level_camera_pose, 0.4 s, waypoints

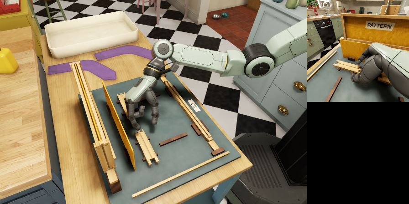R -25 579 444, 20 83 -52, -91 -4 -42, 26, tips 20 23 149, 20 85 150, 8 52 89, -14 49 79. Base. Camera 658, 0 73 69, 100 -1 0
R494645361520583448409496458026t500500500i500500500m500500500r500500500 B500500500

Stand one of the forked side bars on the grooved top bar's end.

R491647360519582446409495459026t499502500i500502500m500500501r500499500
